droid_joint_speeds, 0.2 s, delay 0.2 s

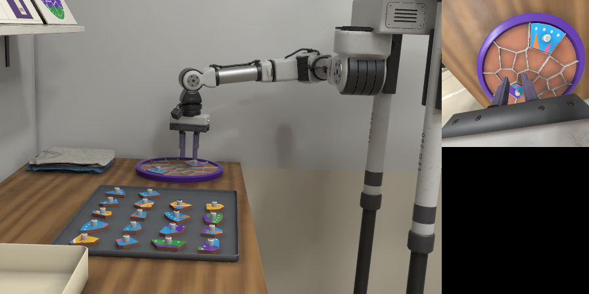R joints 92 89 -97 99 87 -83 -65, 622 -349 807, 0 0 -100, 95 -30 0, 26. Torso joints 609. Base. Camera 730 1363 1184, -12 -97 -20, -99 11 4

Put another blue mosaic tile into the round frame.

[-0.49, -0.03, 0.03, 0.11, -0.03, -0.03, 0.53, 0.76, -0.010, 0.000, 0.000, 0.00]
